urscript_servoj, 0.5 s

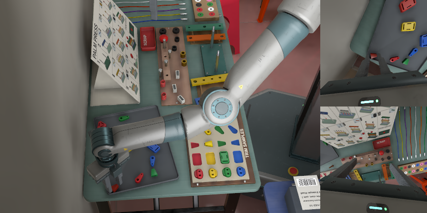R joints 90 4 -100 84 -89 80 -100, 596 85 977, 0 0 -100, 0 -100 0, 128. L joints 34 49 -10 43 45 -84 -57, 540 739 758, 0 0 -100, -48 -88 0, 31. Torso joints 785. Camera 170 1288 2029, 21 -57 -80, -95 -32 -2
servoj([1.5723, 0.0706, -1.7424, 1.4620, -1.5528, 1.3997, -1.7511]) # right
rq_move(0) # right
servoj([0.5878, 0.8479, -0.1675, 0.7443, 0.7902, -1.4654, -1.0011]) # left
rq_move(193) # left
set_torso([0.785])

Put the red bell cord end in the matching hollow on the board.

servoj([1.5718, 0.0706, -1.7423, 1.4606, -1.5524, 1.3997, -1.7525]) # right
servoj([0.5823, 0.8451, -0.1667, 0.7477, 0.7874, -1.4587, -0.9991]) # left
